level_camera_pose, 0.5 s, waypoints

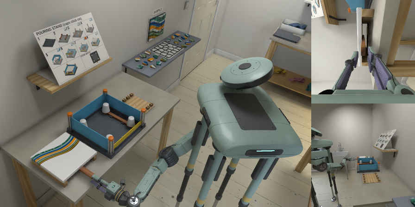R -178 1227 861, -85 0 53, 0 100 0, 25. Base. Camera 2085, 7 62 78, 99 -11 0
R456807465415500553500600500025 B500500500

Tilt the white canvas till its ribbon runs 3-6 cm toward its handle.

R446807471415500553500600500025
